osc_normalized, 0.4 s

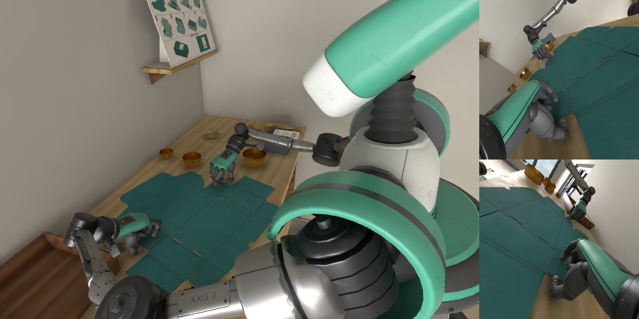R 558 -180 4, 2 24 -97, 5 97 24, 21, tips 17 21 108, 17 70 107, 6 44 74, -10 40 66, -22 39 60. L 575 156 4, 0 -23 -97, 4 97 -23, 21, tips 17 -21 108, 17 -70 108, 6 -43 75, -10 -40 66, -21 -39 60. Base. Camera 37 463 628, 48 -70 -52, -83 -56 -1

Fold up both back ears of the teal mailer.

[-0.003, 0.051, 0.169, 0.000, 0.000, 0.000, 0.85, 0.001, 0.019, -0.011, 0.000, 0.000, 0.000, 0.000, 0.000, 0.000, 0.000, 0.000, 0.000, 0.000, 0.000, 0.000, -0.003, -0.049, 0.170, 0.000, 0.000, 0.000, 0.85, 0.000, -0.013, -0.007, 0.000, 0.000, 0.000, 0.000, 0.000, 0.000, 0.000, 0.000, 0.000, 0.000, 0.000, 0.000, 0.000, 0.000, 0.000]
